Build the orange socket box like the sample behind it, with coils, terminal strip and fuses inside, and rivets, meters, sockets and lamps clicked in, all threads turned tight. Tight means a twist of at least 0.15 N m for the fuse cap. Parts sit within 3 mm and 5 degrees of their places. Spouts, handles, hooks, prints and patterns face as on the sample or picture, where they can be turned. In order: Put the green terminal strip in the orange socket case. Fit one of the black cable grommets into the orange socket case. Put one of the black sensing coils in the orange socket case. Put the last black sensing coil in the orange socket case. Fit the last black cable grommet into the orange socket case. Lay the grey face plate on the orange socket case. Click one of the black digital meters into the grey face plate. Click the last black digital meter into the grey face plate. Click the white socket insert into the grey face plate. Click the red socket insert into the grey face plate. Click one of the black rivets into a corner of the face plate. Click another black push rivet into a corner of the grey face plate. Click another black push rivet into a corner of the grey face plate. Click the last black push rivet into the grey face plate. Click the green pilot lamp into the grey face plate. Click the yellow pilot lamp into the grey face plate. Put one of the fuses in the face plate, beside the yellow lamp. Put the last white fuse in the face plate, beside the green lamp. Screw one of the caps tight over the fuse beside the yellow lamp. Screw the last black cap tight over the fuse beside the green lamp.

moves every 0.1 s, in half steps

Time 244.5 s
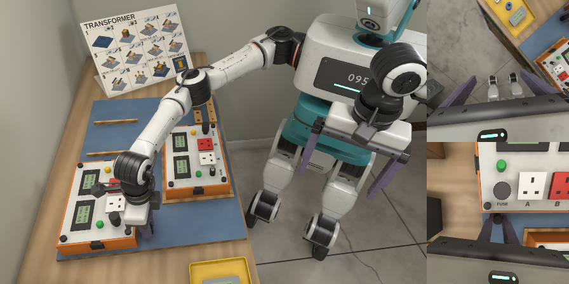C546 R464686345500600500500500600024e491618415 L569624342500600500411500545128e643571339

R534438533500488500500
R552446552500482498500
R560450561500480498500e464484576
R564452561502478498500e473482564
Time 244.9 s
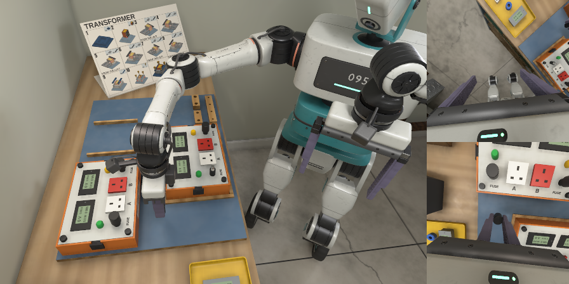C546 R474673355499600499488501599024e483614430 L569624342500600500411500545128e643570339

R566452561502478498500e480486553
R565454563502478496500e484490549
R564452561502478496500e486482547
R564452561502478498500e491482541
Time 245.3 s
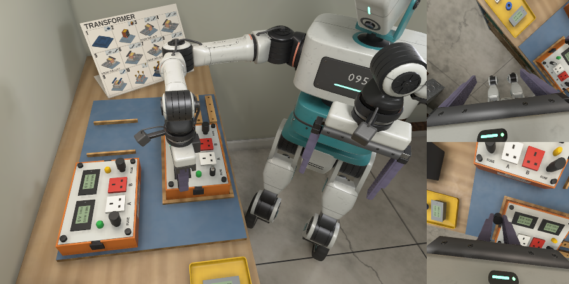C546 R488663368499600499472501596024e479611442 L569624342500600500411500545128e643571339

R565454563502478498500
R565462563502478498500
R560492559502478498500
R552522550502482498500
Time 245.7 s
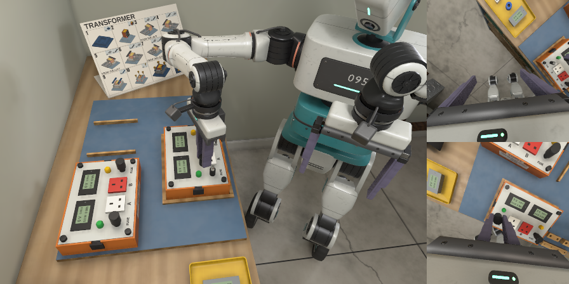C546 R501656382499600499456500590024e477609451 L569624342500600500411500545128e643571339

R536540533502488496500
R519542517502494498500
R508530507
R502514500
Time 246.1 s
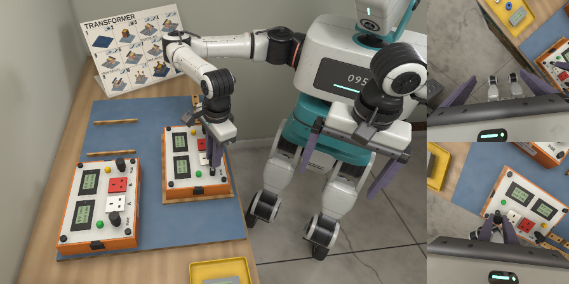C546 R507664387499600500451500587024e477612454 L569624342500600500411500545128e643571339

R500504498
hold
hold
R498514498
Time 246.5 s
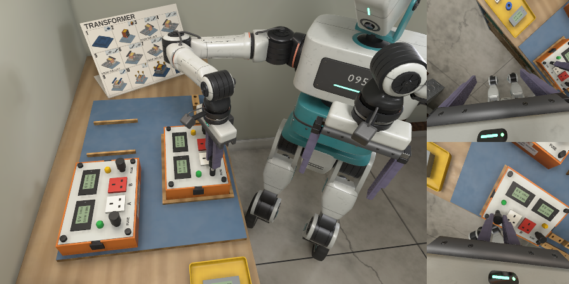C546 R507665387500600500451500587024e477612454 L569624342500600500411500545128e643571339

R498526498
R500524500
R500516500
R500510502
